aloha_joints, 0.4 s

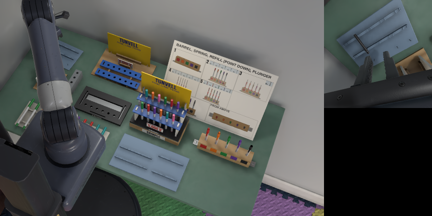R joints -38 62 67 -1 50 -123, 496 336 81, 1 -1 -100, -31 -95 1, 24. Torso joints 572. Base. Camera -488 -543 1689, 48 17 -86, 41 -91 4
[-0.662, 1.088, 1.174, -0.021, 0.879, -2.155, 0.22, 0.572, 0.000, 0.000, 0.000]

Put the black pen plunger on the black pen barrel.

[-0.686, 1.169, 1.050, -0.003, 0.921, -2.405, 0.22, 0.572, 0.000, 0.000, 0.000]
